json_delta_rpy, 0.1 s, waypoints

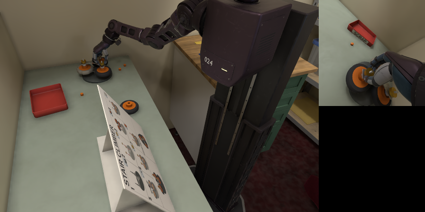R 196 -681 105, -1 0 -100, 95 -31 -1, 19, tips 15 24 104, 20 57 105, 5 55 104, -8 33 50, -17 33 45. Base. Camera 629 371 746, -47 -60 -65, -80 61 2

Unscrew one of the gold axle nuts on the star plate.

{"arm": {"position": {"x": 0.4, "y": 1.1, "z": 0.7}, "rotation": {"roll": 0.2, "pitch": 0.1, "yaw": -31.3}, "grip": 0.32, "thumb": {"thumb_x": -1.0, "thumb_y": -3.3, "thumb_z": 0.2}, "index": {"index_x": 0.0, "index_y": 3.0, "index_z": 0.0}, "middle": {"middle_x": 0.0, "middle_y": 4.1, "middle_z": 0.0}, "ring": {"ring_x": -0.1, "ring_y": 0.3, "ring_z": 0.4}, "little": {"little_x": 0.1, "little_y": 0.0, "little_z": 1.4}}, "base": {"forward": 0.1, "left": 0.0, "turn_left": 0.0}}
